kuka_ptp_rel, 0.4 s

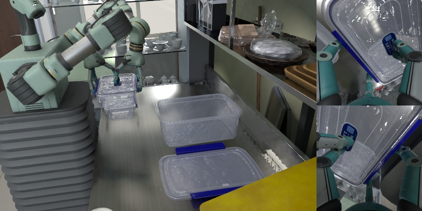R joints 118 -3 -85 128 -107 101 100, 269 59 221, 22 0 -97, -97 2 -22, 124, tips 0 -70 147, 61 35 146, -61 35 146. L joints 123 15 -114 100 -74 92 -138, 399 30 222, -23 1 -97, -97 3 23, 125, tips 0 70 147, 61 -36 146, -61 -35 147. Torso joints 362. Base. Camera 382 -1123 645, 10 90 -43, 99 -14 -5

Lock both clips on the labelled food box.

R: PTP_REL {A1 0.05, A2 -0.32, A3 -0.05, A4 -0.34, A5 0.03, A6 0.03, A7 -0.08}
R: GRIP(109.1)
R: SET_middle({middle_x 0.5, middle_y 0.2, middle_z 1.1})
L: PTP_REL {A1 0.03, A2 0.32, A3 -0.04, A4 0.25, A5 -0.04, A6 -0.08, A7 -0.05}
L: GRIP(109.2)
L: SET_index({index_x -0.9, index_y 0.9, index_z -0.6})
SET_base({forward -2.5, left -88.2, turn_left 0.02})
